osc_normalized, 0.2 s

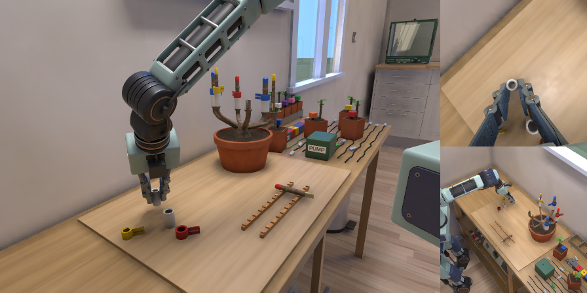R 544 321 61, 49 -4 -87, -8 -100 0, 19. Camera -50 416 376, 86 -38 -33, -42 -91 -4

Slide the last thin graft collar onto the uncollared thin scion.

[0.014, -0.174, 0.191, 0.001, -0.001, -0.024, 0.76]
